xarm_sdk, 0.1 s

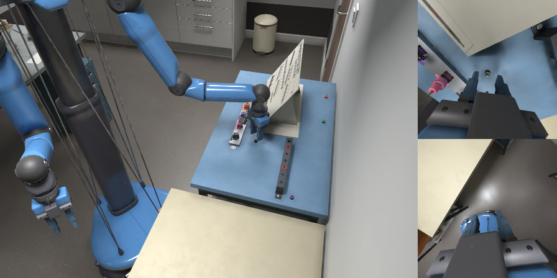R 399 -280 228, 24 -5 -97, -20 -98 0, 40. L 419 536 95, 0 0 -100, 98 -22 0, 40. Base. Camera 1067 -228 1067, -56 43 -71, 64 77 -4
right.set_servo_cartesian([398.5, -279.9, 228.2, 179.9, -14.3, -11.6])
right.set_gripper_position(363)
left.set_servo_cartesian([418.5, 535.9, 95.5, -179.9, 0.0, 77.3])
left.set_gripper_position(358)
base.move(0.0, 0.0, 0.0)

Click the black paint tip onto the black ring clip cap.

right.set_servo_cartesian([398.4, -280.0, 228.2, 179.9, -14.3, -11.6])
left.set_servo_cartesian([418.5, 535.4, 91.3, -179.9, 0.0, 77.3])
base.move(0.1, 0.0, 0.0)
